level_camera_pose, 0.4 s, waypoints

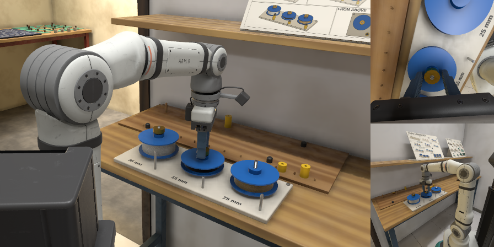R 56 381 759, 0 100 0, -20 0 -98, 40. Base. Camera 438, 1 38 92, 100 -3 0
R514595440500600500480500402040 B500500500

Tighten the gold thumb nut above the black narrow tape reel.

R514595440500600500499500400018
